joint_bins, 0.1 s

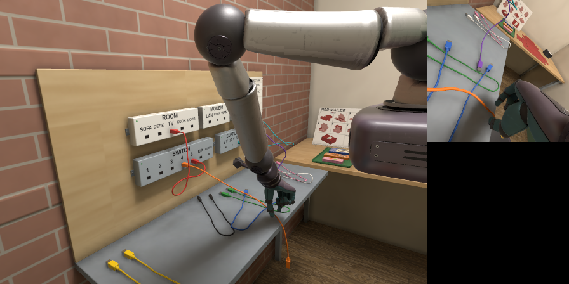R joints -32 84 -33 108 11 10 109, 385 -121 860, 0 1 -100, -14 -99 -1, 14, tips 15 26 124, 15 67 125, 6 44 74, -10 40 66, -22 39 60. Torso joints 908. Base. Camera 80 568 1278, 61 -76 -24, -79 -62 -4

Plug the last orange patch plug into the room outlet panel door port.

126 132 128 126 130 127 129 37 128 128 128 128 128 128 128 128 128 128 128 128 128 128 128 128 128 128 128
